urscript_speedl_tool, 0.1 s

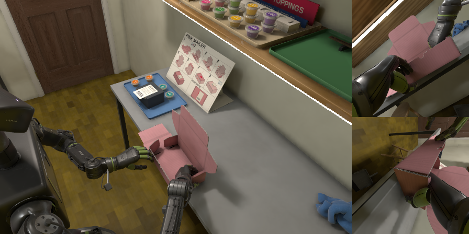R 79 953 628, 67 68 29, -52 16 84, 5, tips 15 36 124, 21 56 124, 4 55 123, -12 53 121, -27 59 109. L -121 931 708, 68 67 29, -62 74 -26, 30, tips 15 -24 124, 21 -69 125, 4 -69 125, -13 -70 121, -27 -72 109. Base. Camera 1775, 0 68 73, 100 0 0

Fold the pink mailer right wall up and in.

speedl(in_tool([-0.033, -0.014, -0.009, -0.04, -0.06, 0.09]), a=5) # right
rq_move(255) # right
set_thumb([0.000, 0.000, 0.000]) # right
set_index([0.000, 0.000, 0.000]) # right
set_middle([0.000, 0.000, 0.000]) # right
set_ring([0.000, 0.013, 0.000]) # right
set_little([0.000, -0.012, 0.003]) # right
speedl(in_tool([0.002, -0.003, 0.004, 0.00, 0.00, 0.00]), a=5) # left
rq_move(171) # left
set_thumb([0.000, 0.000, 0.000]) # left
set_index([0.000, 0.000, 0.000]) # left
set_middle([0.000, 0.000, 0.000]) # left
set_ring([0.000, 0.000, 0.000]) # left
set_little([0.000, 0.000, 0.000]) # left
set_base([0.000, 0.000, 0.00])
